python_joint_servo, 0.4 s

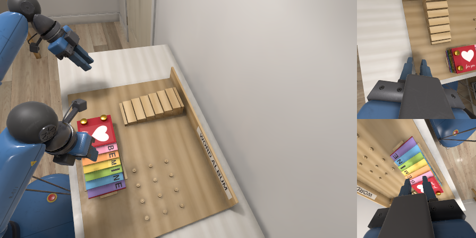R joints -39 -1 128 -3 -114 152, 367 3 129, 21 11 -97, -89 43 -15, 32. L joints 38 -7 131 30 -102 -47, 414 343 144, 54 -20 -82, -34 -94 0, 24. Torso joints 683. Base. Camera 444 -284 692, 30 49 -82, 93 -34 14
right.servo_j([-0.682, -0.011, 2.230, -0.054, -1.985, 2.658])
right.gripper.move(0.032)
left.servo_j([0.671, -0.131, 2.289, 0.521, -1.780, -0.813])
left.gripper.move(0.024)
torso.move(0.683)
base.move(0.000, 0.000, 0.000)

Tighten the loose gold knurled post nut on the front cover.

right.servo_j([-0.443, -0.139, 2.416, -0.015, -1.982, 2.433])
left.servo_j([0.672, -0.130, 2.288, 0.520, -1.780, -0.814])
